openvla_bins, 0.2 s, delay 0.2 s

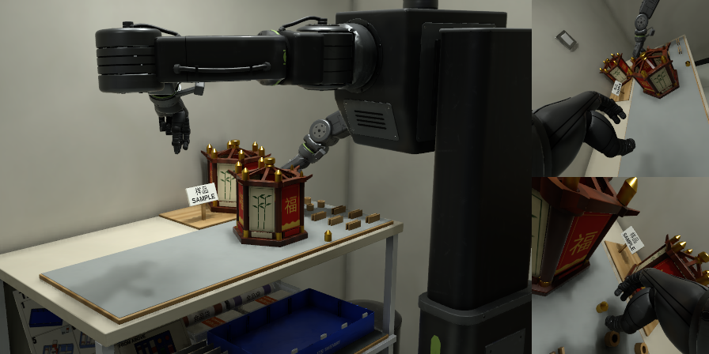R 66 50 1747, 1 98 22, -99 -3 16, 34, tips 13 16 105, 20 62 105, 5 62 105, -8 34 55, -18 33 50. L -182 -64 1310, 1 98 22, -9 22 -97, 34, tips 13 -16 104, 20 -63 106, 5 -63 105, -8 -34 56, -18 -33 50. Base. Camera 507, 0 -98 -22

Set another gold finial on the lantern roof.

124 138 128 128 128 128 106 128 128 128 128 128 128 128 128 128 128 128 128 128 128 128 128 128 128 128 128 128 106 128 128 128 128 128 128 128 128 128 128 128 128 128 128 128 128 128 128
